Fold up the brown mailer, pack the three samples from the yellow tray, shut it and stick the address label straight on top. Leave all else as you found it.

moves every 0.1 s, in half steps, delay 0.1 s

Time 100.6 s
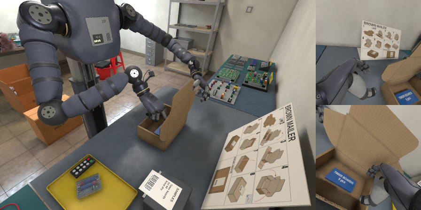C535 R501609373503600498584496446063t515508624i524586625m507586625r490541566l479539560e412584351 L557606423458564436416500555049t515485625i524421626m506421625r490460566l478461560e516558534

R432502422e408466447
R427506425
R420510433
R415514439
R411518446
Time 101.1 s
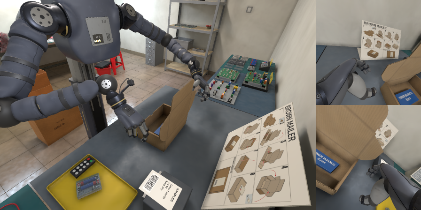C535 R480610352503600498584497446063t515508624i524586625m507586625r490541566l479539560e386575338 L557606423458564436416500555049t515485625i524421626m506421625r490460566l478461560e516558533

R409522449500498500500
R408522451
R408522451e415398480
R409522452
R409522452
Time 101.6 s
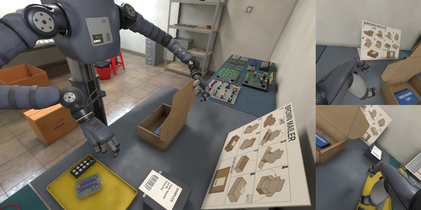C535 R455616338503600498584496447063t515508624i524586625m507586625r490541566l479539560e358554332 L557606423458564436416500555049t515485625i524421626m506421625r490460566l478461560e516558533

R419518456
R438514466
R461510479
hold
R497500498
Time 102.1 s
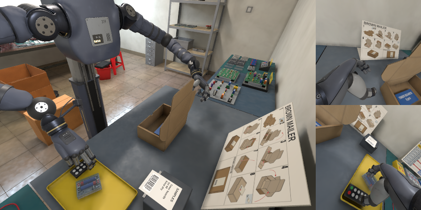C535 R438620329503600498584497447063t515508624i524586625m507586625r490541566l479539560e349529330 L557606423458564436416500555049t515485625i524421626m506421625r490460566l478461560e516558534

hold
hold
R500514500498500496500
R497530498496500492500
R494540498494502491500
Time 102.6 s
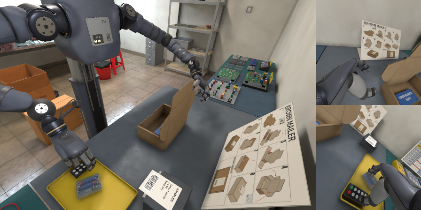C535 R438622329505600497584494447063t515508624i524586625m507586625r490541566l479539560e349529330 L557606423458564436416500555049t515485625i524421626m506421625r490460566l478461560e516558534

R497540498494502494500
R502530497
R512518493
R518508488
R518504488t500503500
